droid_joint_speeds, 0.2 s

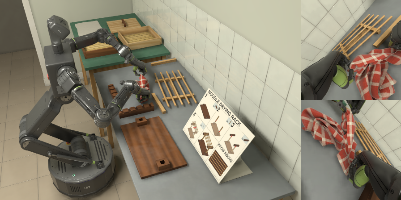R joints 41 55 -46 113 56 -63 16, 485 -210 3, 3 2 -100, 86 51 3, 0, tips 18 40 105, 20 50 106, 6 44 63, -10 41 57, -22 41 52. L joints 93 18 -95 95 57 -70 70, 535 -23 87, 1 0 -100, -97 25 -1, 0, tips 18 -37 106, 19 -51 108, 6 -45 63, -10 -43 56, -22 -42 51. Torso joints 329. Base. Camera 61 -1750 1166, 24 77 -59, 95 -32 -3

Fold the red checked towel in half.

[0.19, 0.04, 0.09, 0.12, 0.20, -0.20, -0.02, 1.00, 0.000, 0.000, 0.000, 0.000, 0.000, 0.000, 0.000, 0.000, 0.000, 0.000, 0.000, 0.000, 0.000, 0.000, 0.000, 0.16, 0.06, 0.14, 0.09, 0.18, -0.14, -0.10, 1.00, 0.000, 0.000, 0.000, 0.000, 0.000, 0.000, 0.000, 0.000, 0.000, 0.000, 0.000, 0.000, 0.000, 0.000, 0.000, 0.000, 0.000, 0.000, 0.00]
